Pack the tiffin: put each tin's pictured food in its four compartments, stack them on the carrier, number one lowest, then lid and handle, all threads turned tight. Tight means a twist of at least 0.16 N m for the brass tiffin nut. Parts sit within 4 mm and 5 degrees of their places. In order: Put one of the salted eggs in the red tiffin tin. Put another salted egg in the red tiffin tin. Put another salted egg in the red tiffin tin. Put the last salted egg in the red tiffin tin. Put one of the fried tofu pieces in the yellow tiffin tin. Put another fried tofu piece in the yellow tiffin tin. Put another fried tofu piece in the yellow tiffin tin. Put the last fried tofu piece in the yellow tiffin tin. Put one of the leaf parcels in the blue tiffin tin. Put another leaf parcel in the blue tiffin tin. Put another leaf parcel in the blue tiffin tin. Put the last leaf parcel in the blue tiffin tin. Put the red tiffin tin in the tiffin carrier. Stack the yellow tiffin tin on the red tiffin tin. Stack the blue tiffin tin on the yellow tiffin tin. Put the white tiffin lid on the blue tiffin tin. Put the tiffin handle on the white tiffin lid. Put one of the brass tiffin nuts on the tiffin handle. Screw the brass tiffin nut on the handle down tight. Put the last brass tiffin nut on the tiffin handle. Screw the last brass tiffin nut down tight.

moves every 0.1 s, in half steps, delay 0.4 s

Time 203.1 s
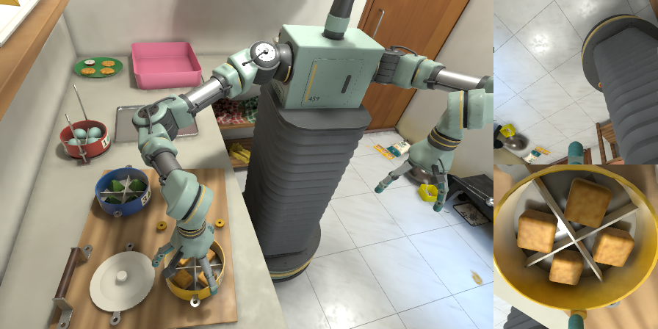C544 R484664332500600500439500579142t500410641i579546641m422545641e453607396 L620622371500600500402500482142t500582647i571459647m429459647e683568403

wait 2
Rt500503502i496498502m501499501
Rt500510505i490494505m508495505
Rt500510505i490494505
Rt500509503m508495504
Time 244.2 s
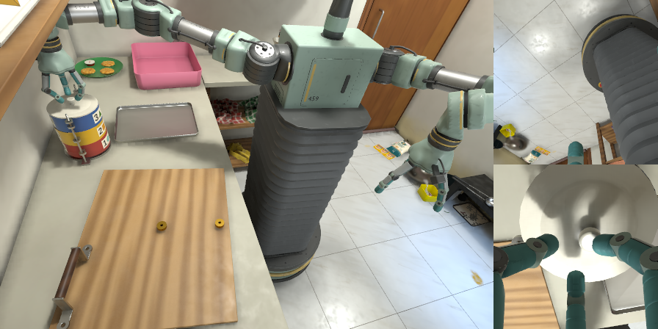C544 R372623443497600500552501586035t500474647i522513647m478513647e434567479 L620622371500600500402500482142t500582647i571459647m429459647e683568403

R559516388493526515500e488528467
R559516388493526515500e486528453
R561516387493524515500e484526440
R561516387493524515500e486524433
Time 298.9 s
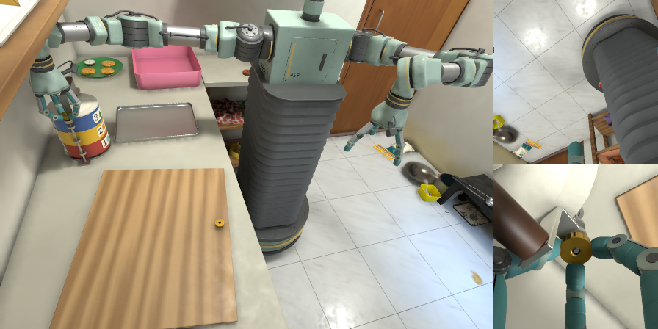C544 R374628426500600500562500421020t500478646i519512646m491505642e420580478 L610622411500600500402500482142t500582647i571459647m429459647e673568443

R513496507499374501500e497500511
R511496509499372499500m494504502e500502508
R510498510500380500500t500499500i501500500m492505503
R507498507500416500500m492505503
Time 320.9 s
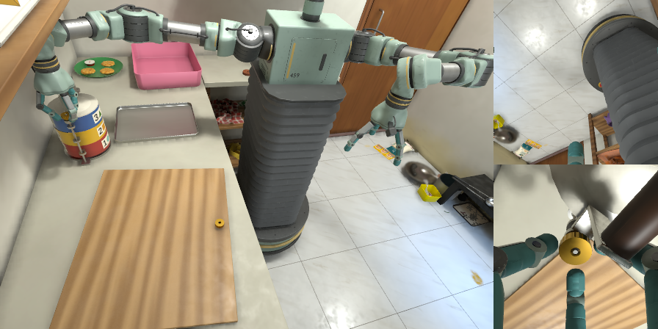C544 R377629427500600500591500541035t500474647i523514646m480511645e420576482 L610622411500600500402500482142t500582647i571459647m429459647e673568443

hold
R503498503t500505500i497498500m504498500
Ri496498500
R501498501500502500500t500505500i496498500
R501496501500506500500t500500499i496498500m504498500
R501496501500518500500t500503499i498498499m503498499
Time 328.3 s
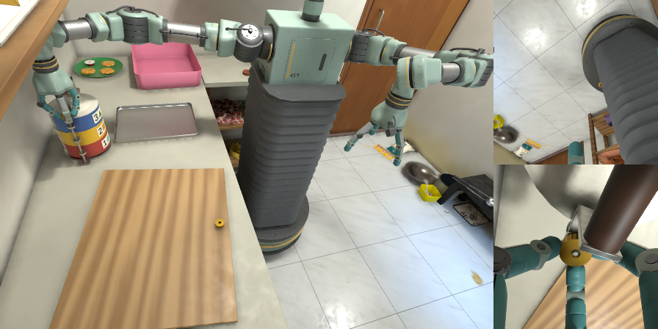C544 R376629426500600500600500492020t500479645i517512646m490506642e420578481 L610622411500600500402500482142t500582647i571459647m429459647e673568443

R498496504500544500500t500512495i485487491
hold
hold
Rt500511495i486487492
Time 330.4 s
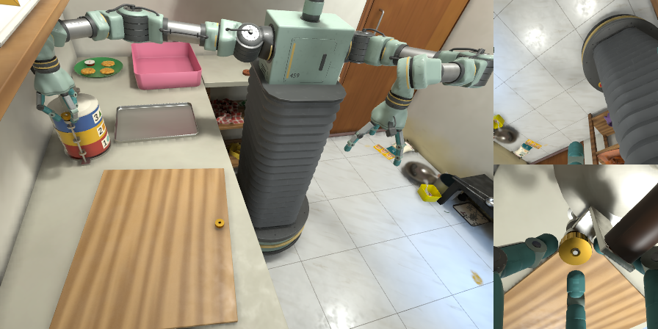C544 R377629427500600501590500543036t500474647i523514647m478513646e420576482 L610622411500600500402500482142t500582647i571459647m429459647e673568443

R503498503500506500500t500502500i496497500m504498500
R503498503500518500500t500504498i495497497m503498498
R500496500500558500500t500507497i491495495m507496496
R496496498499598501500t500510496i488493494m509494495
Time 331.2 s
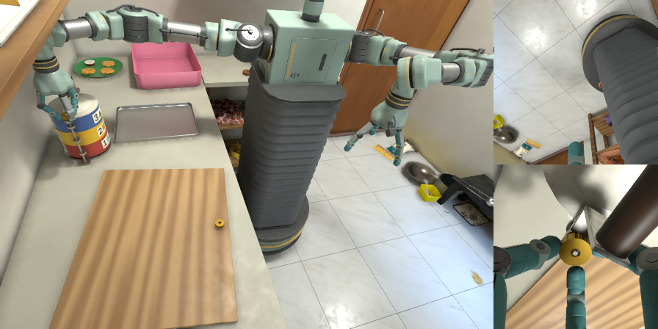C544 R376629427500600500599500513023t500478646i518512646m487508643e420577481 L610622411500600500402500482142t500582647i571459647m429459647e673568443

R494496503500590500500t500512495i484488491m506497497
R499496501500544500500
hold
hold
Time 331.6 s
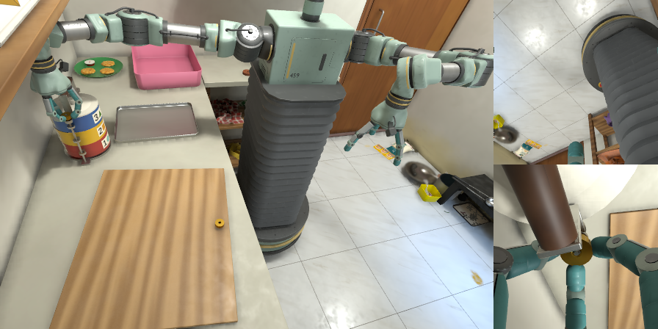C544 R375629426500600500582500443021t500479646i519512647m489506643e420578480 L610622411500600500402500482142t500582647i571459647m429459647e673568443

hold
R504496502499484501500t500506497i491494496m503499498
R504496502499464501500t500501500i499500500m500500501
R507496502499428501500t500499500i501501500m499501500
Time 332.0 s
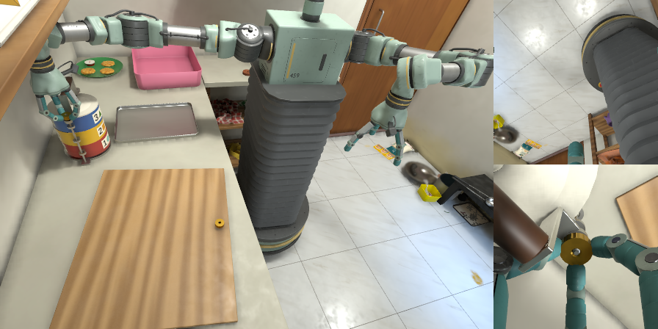C544 R374629426501600500561500421021t500479646i519511646m490506642e420579478 L610622411500600500402500482142t500582647i571459647m429459647e673568443

R510496502500396500500t500498500i503501500m498502500
R513498505500376500500t500497500i504501500m497502500
R513498507500372500500t500497500
R511496509500372500500e498496507
R510496510500380500500m494503502
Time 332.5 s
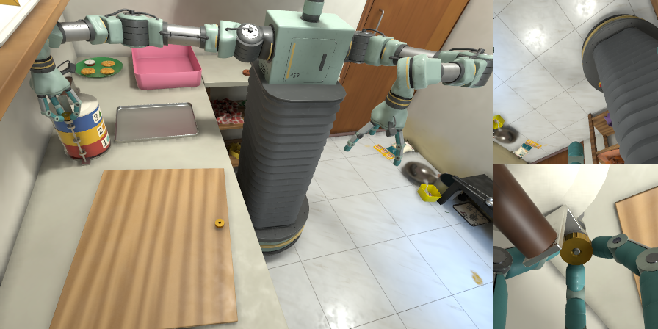C544 R374629426500600500575500434023t500477647i519513647m489506643e420579479 L610622411500600500402500482142t500582647i571459647m429459647e673568443

R507496507499416499500m492504503
Rm492504503
hold
Rm497502501
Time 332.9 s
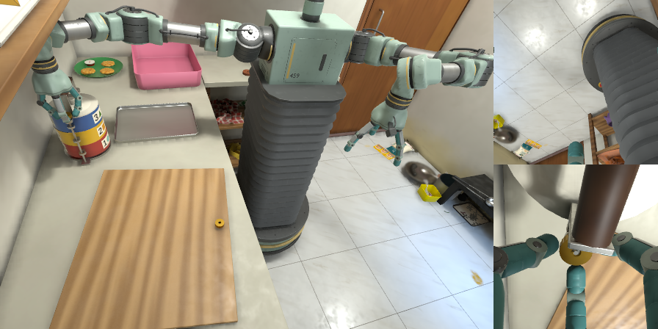C544 R376629426500600500600500507030t500474647i523514647m487508643e420577481 L610622411500600500402500482142t500582647i571459647m429459647e673568443

hold
Rt500504500i496497500m503498501
Rt500505500i495497500m504498500
Rt500505500i495497500m504497500
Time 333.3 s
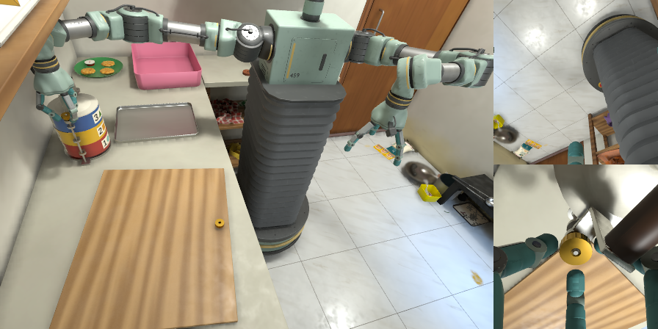C544 R377629427501600500591499542037t500474647i523514647m478513646e420576482 L610622411500600500402500482142t500582647i571459647m429459647e673568443

R503498503499506501500t500501499i498498499m502499499
R503498503500518500500t500505497i493495496m506497497
R500498500500556500500t500509496i488492494m511494495
R497496497500598500500t500512496i486492493m513493494
R496496496501626501500t500507498i492495496m504498498
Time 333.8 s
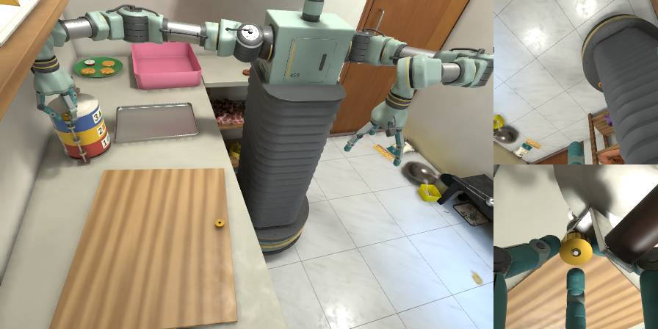C544 R376629427501600500591499542030t500477647i520512647m481511647e420576482 L610622411500600500402500482142t500582647i571459647m429459647e673568443

R494496497501636501500t500505498i494494496m498501500
R493496501500638500500t500506498i492492496m499500500
R494496503499630501500t500507497i490492495m502498499
R496496504500590500500t500508497i487491494m505497498
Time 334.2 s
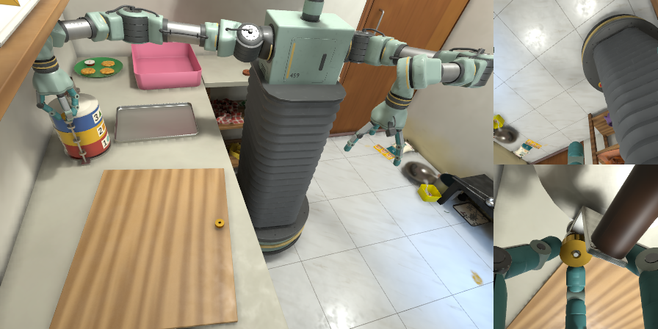C544 R376629426500600500600500503021t500479646i518512646m490506643e420577481 L610622411500600500402500482142t500582647i571459647m429459647e673568443

Rt500510496i485491493m506497497
R501496501500512500500t500511495i484490492m507496497
Rm506497497
hold
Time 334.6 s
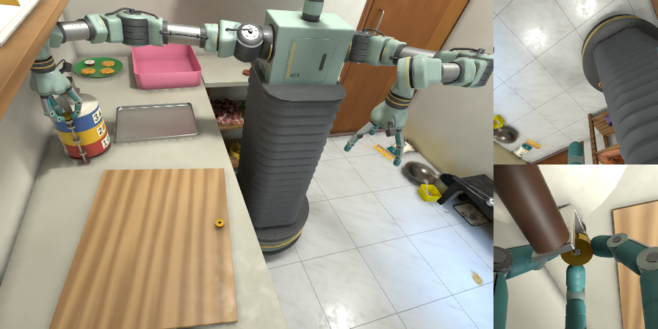C544 R374629426500600500570500428022t500478646i520511646m489506643e420578479 L610622411500600500402500482142t500582647i571459647m429459647e673568443

R503496503500496500500t500508496i488492494m504499498
R504496502500484500500t500503499i496497498m501499499
R506496503500464500500t500499500i501500500m499500500
R508496503499428501500t500498500i502501500m498501500e497504503
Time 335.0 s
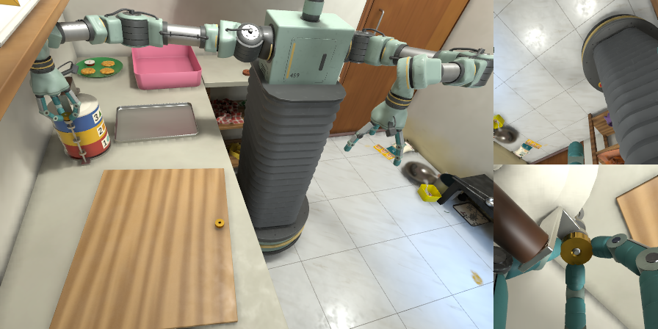C544 R374629426500600500561500421020t500479646i519511646m491505642e420578479 L610622411500600500402500482142t500582647i571459647m429459647e673568443

R511496503499398501500t500497500i503502500m497502500
R513496505499378501500t500497500i503501500m497503500
R511496506500372500500
R511498509500372500500m494504502
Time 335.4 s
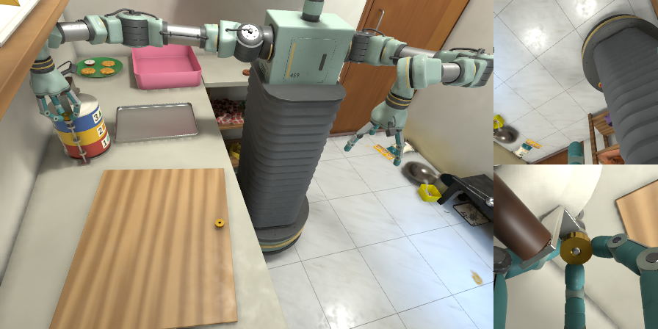C544 R374629426501600501571500430023t500477646i520512647m489505643e420578479 L610622411500600500402500482142t500582647i571459647m429459647e673568443

R510498510500380500500m493505503
R508498509500416500500m492505503
hold
Rm496502501
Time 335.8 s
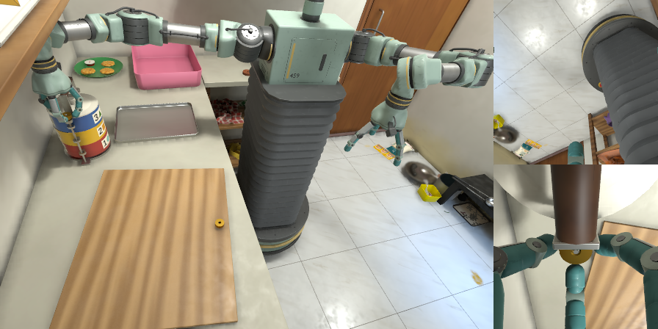C544 R376629426500600500600500497029t500474646i522514647m486508643e420577481 L610622411500600500402500482142t500582647i571459647m429459647e673568443

Ri501500500m498501501
hold
Rt500504500i497497500m502499501
Ri496497500m504498500
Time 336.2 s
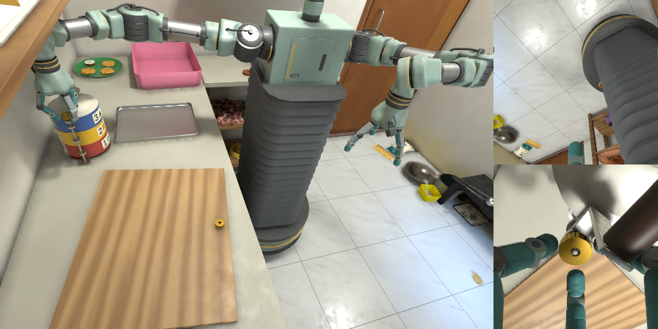C544 R377629427500600500590500543036t500474646i523514647m479512646e420575483 L610622411500600500402500482142t500582647i571459647m429459647e673568443

R503496503500502500500t500504500i496497500
R501496501500506500500t500499500i496498500m504497500
R501496501500518500500t500504498i494497497m505497497
R500498500500556500500t500509496i488494494m510494495e499516484
R497498497500598500500t500507497i491495495m506496496
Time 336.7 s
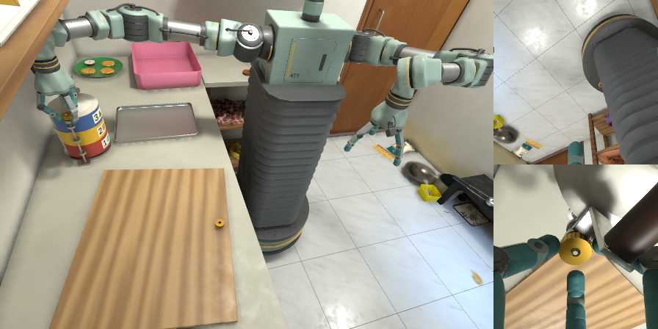C544 R377629427500600500591500542032t500476647i521512647m480512647e420575483 L610622411500600500402500482142t500582647i571459647m429459647e673568443

R494496497500626500500t500505498i493496497m502499499
R494496497500636500500t500506498i493494496m501500500
R493496498499638501500t500507498i490492495m503499499
R493496501499630501500t500508497i489491494m504497498
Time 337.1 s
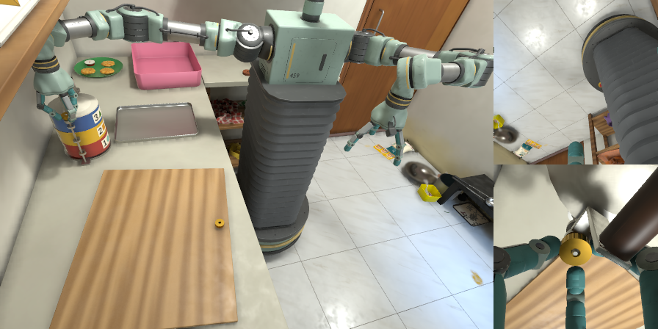C544 R376629427500600501597500522023t500478646i518511646m487507643e420577481 L610622411500600500402500482142t500582647i571459647m429459647e673568443

R494496503500590500500t500509496i486491493m505497497
R497496503500544500500t500511496i484490492m506496497
Ri483490492m506497497
hold
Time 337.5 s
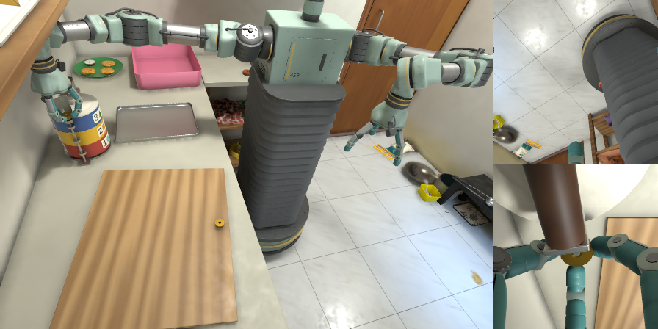C544 R375629426500600500582500443022t500479646i519512646m489507643e420578479 L610622411500600500402500482142t500582647i571459647m429459647e673568443

Rt500511495i484489491
R503496503499496501500t500508496i488491494m504498498
R504496502500484500500t500503499i497496499m501499500
R504496502500466500500t500499500i502500500m499500500
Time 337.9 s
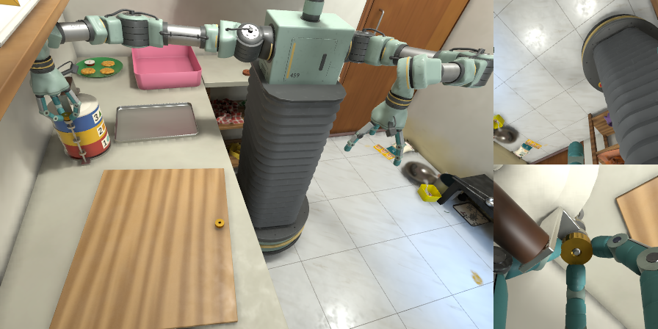C544 R374629426501600500562500421020t500479646i519512646m491506642e420579478 L610622411500600500402500482142t500582647i571459647m429459647e673568443

R507498502500430500500t500498500i503500500m498501500
R511498503499400501500t500497500i504501500m497502500
R513496505499378501500i504501500m497502500e497498508
R513496507500372500500i503501500m498502500e500500508
R511496509500372500500t500499500i501500500m494504502
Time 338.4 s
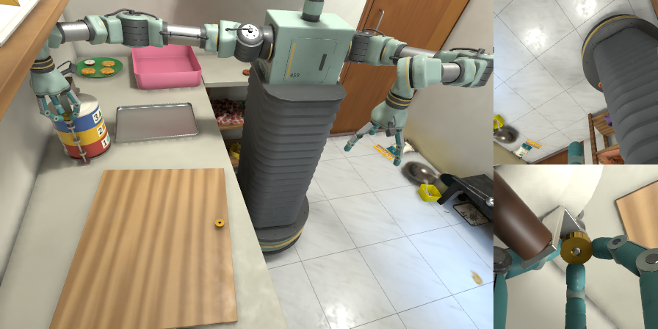C544 R374629426501600500571500430022t500477646i519514647m490506642e420579478 L610622411500600500402500482142t500582647i571459647m429459647e673568443

R510498510500380500500t500499500m492505503
R508498509500416500500t500499500i500499500m492504503
Rt500499500m494503502
R503496503
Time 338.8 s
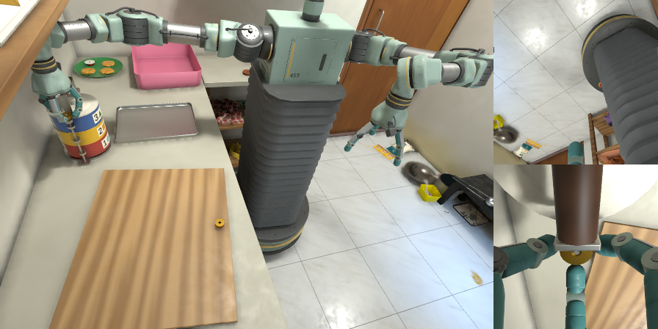C544 R376629426500600500600500497029t500475646i523514646m487508642e420577481 L610622411500600500402500482142t500582647i571459647m429459647e673568443

Rm498501501
hold
Rt500503500i497498500m502499501
Rt500504500i496498500m503498500
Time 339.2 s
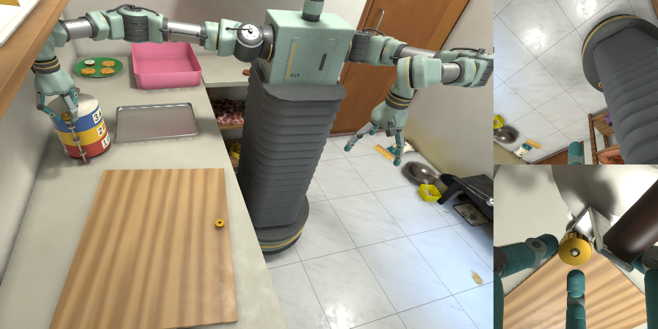C544 R377629427500600501590500543036t500474646i523514646m479512645e420576483 L610622411500600500402500482142t500582647i571459647m429459647e673568443

Rt500504500i496498500m504498500
R503496503500506500500t500502500i496497500m504498500
R501496501500518500500t500502499i497498499m503498499
R500498500500558500500t500507497i491494495m508495496
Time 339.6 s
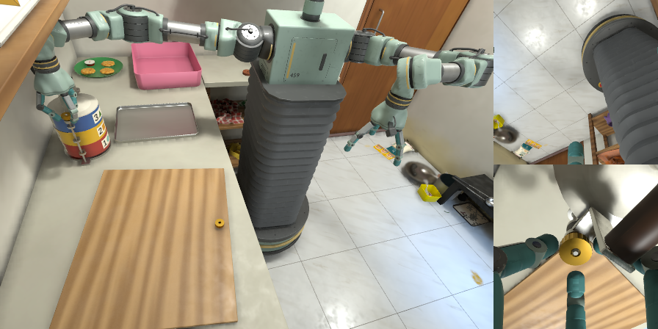C544 R377629427500600501591500542035t500475646i522513646m478513646e420576482 L610622411500600500402500482142t500582647i571459647m429459647e673568443

R497498497499598501500t500512495i485491492m513492493
R494496497499626501500t500510496i487493493m510494495
R494496497500634500500t500507497i489493495m504498498
R493496498500638500500t500508497i488491494
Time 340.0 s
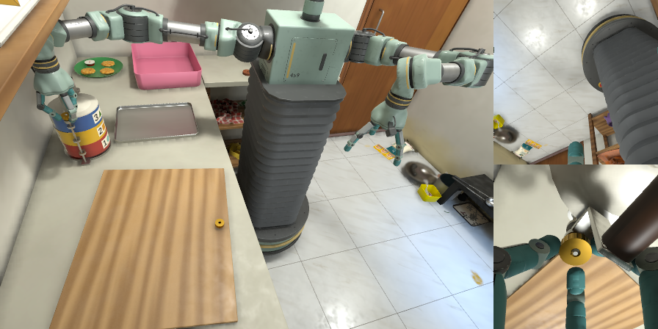C544 R376629427500600501593500536028t500477646i520511647m482510646e420576482 L610622411500600500402500482142t500582647i571459647m429459647e673568443

R493496501500630500500t500509496i486490492m505497497e502518482
R494496503499590501500t500510496i485490492m506496497
R499496501499544501500
Rm505497497
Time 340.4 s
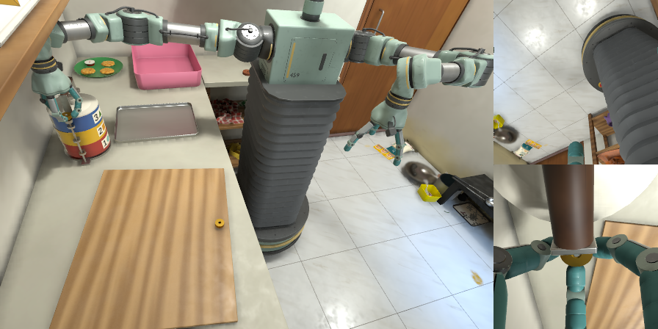C544 R375629426500600500588500452022t500479646i519512646m489507643e420578479 L610622411500600500402500482142t500582647i571459647m429459647e673568443

hold
hold
R501496501500484500500t500505498i492495497m502499499
R504496502500464500500t500501500i499500500m500500501
